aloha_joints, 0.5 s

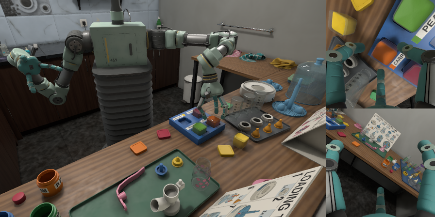R joints -9 26 80 142 -96 108 -147, 261 -348 245, 80 60 -7, 60 -80 6, 142, tips 0 -82 147, 71 41 147, -71 41 147. L joints 95 64 -100 115 -138 96 -73, 496 370 82, 30 13 -95, -10 -98 -17, 70, tips 0 44 147, 36 -21 146, -38 -21 146. Torso joints 317. Base. Camera 1102 -11 528, -83 20 -52, 23 97 1
[1.665, 1.123, -1.741, 2.009, -2.402, 1.671, -1.270, 0.49, 0.000, 0.044, 0.147, 0.036, -0.021, 0.146, -0.038, -0.021, 0.146, -0.162, 0.448, 1.400, 2.473, -1.671, 1.885, -2.567, 1.00, 0.000, -0.082, 0.147, 0.071, 0.041, 0.147, -0.071, 0.041, 0.147, 0.317, 0.000, 0.000, 0.000]

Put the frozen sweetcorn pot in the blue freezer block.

[1.792, 1.067, -1.784, 1.808, -2.296, 1.681, -1.805, 0.54, 0.000, 0.047, 0.147, 0.040, -0.024, 0.147, -0.040, -0.023, 0.146, -0.162, 0.448, 1.399, 2.473, -1.671, 1.885, -2.567, 1.00, 0.000, -0.082, 0.147, 0.071, 0.041, 0.147, -0.071, 0.041, 0.147, 0.317, 0.000, 0.000, -0.001]
